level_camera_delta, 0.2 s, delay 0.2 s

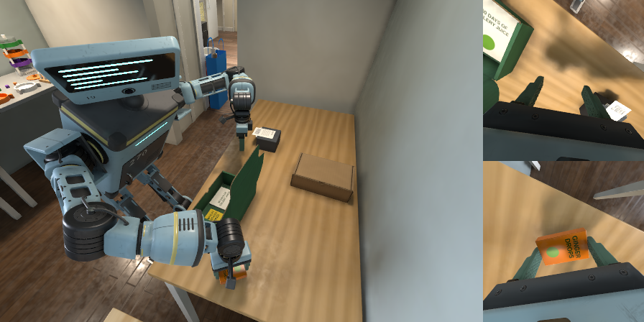R -27 730 293, 1 100 0, -96 1 -28, 85. L 6 627 819, 1 100 -1, 2 1 100, 74. Base. Camera 780, 0 67 74, 100 -1 0

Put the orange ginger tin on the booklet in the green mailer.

R420440508500522501498 L500500500 B500500500
